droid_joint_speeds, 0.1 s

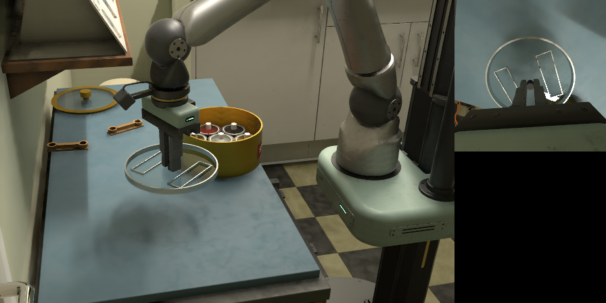R joints -25 23 -5 91 2 66 -10, 533 188 943, 1 0 -100, 48 -88 0, 13. Torso joints 394. Base. Camera 638 1080 1452, -20 -86 -48, -98 22 2

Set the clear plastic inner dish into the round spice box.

[0.29, -0.54, 0.06, 0.64, -0.02, -0.15, -0.93, 1.00, 0.000, 0.000, 0.000, 0.00]
